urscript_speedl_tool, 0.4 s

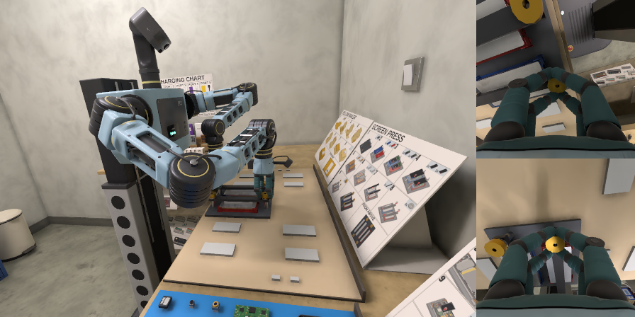R 63 339 670, 0 100 0, -28 0 -96, 0, tips 19 -7 130, 19 8 130, -19 8 130, -19 -9 130. L -102 340 801, 0 100 0, -87 0 50, 0, tips 21 0 127, 19 -9 132, -19 0 127, -19 7 131. Base. Camera 410, -3 29 96, 100 9 0

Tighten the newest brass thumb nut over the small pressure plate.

speedl(in_tool([-0.001, -0.002, -0.003, 0.02, 0.01, -1.84]), a=5) # right
rq_move(208) # right
set_thumb([0.002, -0.024, 0.003]) # right
set_index([0.000, 0.026, 0.008]) # right
set_middle([0.000, 0.027, 0.008]) # right
set_ring([0.000, -0.026, 0.006]) # right
speedl(in_tool([0.001, -0.001, 0.000, 0.00, 0.00, 0.34]), a=5) # left
rq_move(255) # left
set_thumb([0.000, 0.000, 0.000]) # left
set_index([0.000, 0.000, 0.000]) # left
set_middle([0.000, 0.002, 0.001]) # left
set_ring([0.000, -0.003, -0.001]) # left
set_base([0.000, 0.000, 0.000])
